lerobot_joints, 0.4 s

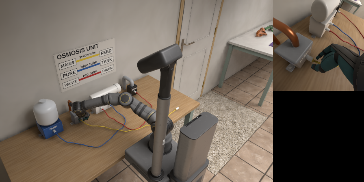R joints -7 70 54 57 100 -81 -22, 598 233 50, 38 28 -88, 1 -95 -30, 11, tips 12 22 104, 13 56 105, 6 37 62. Torso joints 557. Base. Camera -494 697 1074, 62 -55 -56, -66 -75 2
{"j1.pos": -7.0, "j2.pos": 69.9, "j3.pos": 54.2, "j4.pos": 57.4, "j5.pos": 99.9, "j6.pos": -80.9, "j7.pos": -21.5, "grip.pos": 14, "thumb_x.pos": 12.3, "thumb_y.pos": 22.4, "thumb_z.pos": 104.2, "index_x.pos": 12.8, "index_y.pos": 56.1, "index_z.pos": 105.0, "middle_x.pos": 5.6, "middle_y.pos": 36.9, "middle_z.pos": 62.2, "t1.pos": 556.6, "forward.pos": 0.0, "left.pos": 0.0, "turn_left.pos": 0.0}

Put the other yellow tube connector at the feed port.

{"j1.pos": 6.2, "j2.pos": 56.8, "j3.pos": 58.2, "j4.pos": 80.2, "j5.pos": 104.3, "j6.pos": -81.5, "j7.pos": -13.8, "grip.pos": 20, "thumb_x.pos": 12.4, "thumb_y.pos": 19.4, "thumb_z.pos": 104.2, "index_x.pos": 12.8, "index_y.pos": 58.8, "index_z.pos": 104.9, "middle_x.pos": 5.6, "middle_y.pos": 36.9, "middle_z.pos": 62.3, "t1.pos": 556.6, "forward.pos": -0.1, "left.pos": 0.0, "turn_left.pos": 0.0}
